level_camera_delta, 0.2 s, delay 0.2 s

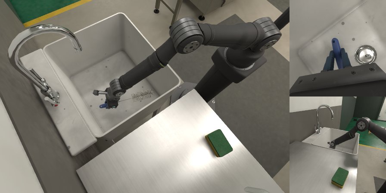R -160 974 327, -35 93 -10, -27 0 96, 23. Camera 1594, 6 93 37, 100 -7 0

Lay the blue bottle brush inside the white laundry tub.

R500547500500500500477
